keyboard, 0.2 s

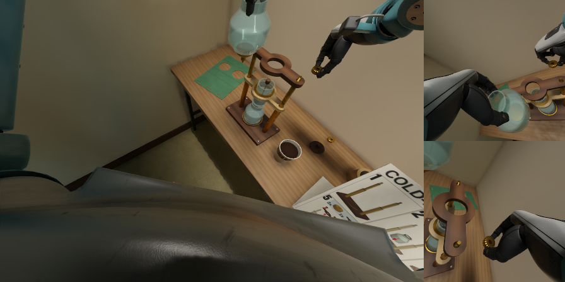R 305 269 360, -1 100 0, 17 0 99, 13, tips 15 26 124, 15 64 125, 7 45 65. L 96 139 404, 0 100 0, -48 0 -88, 49, tips 15 -12 125, 21 -76 125, 4 -77 125. Base. Camera 1349, 0 90 44, 100 0 0

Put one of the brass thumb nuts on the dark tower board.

R> a25 r20 s15 e6 x13 thumb 1 3 -1 index 1 -3 -1 middle 0 0 -2 L> a25 f22 s2 x15
